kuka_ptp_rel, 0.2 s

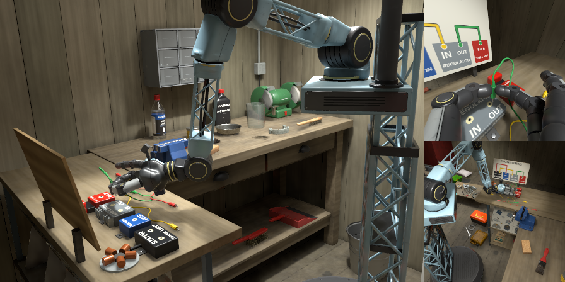R joints -55 70 -11 107 33 -69 97, 710 471 96, 94 27 -22, 28 -96 1, 3, tips 0 -16 158, 30 102 172, 0 11 161, -30 102 172. Torso joints 714. Base. Camera 32 1384 510, 34 -91 -25, -94 -34 -4

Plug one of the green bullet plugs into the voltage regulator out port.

PTP_REL {A1 -0.39, A2 1.36, A3 0.08, A4 -1.31, A5 0.87, A6 -1.65, A7 -0.14}
GRIP(0.0)
SET_thumb({thumb_x 0.0, thumb_y 1.2, thumb_z -0.9})
SET_index({index_x 0.0, index_y -1.5, index_z 1.0})
SET_middle({middle_x 0.0, middle_y -0.9, middle_z -1.8})
SET_ring({ring_x 0.0, ring_y -1.1, ring_z 0.6})
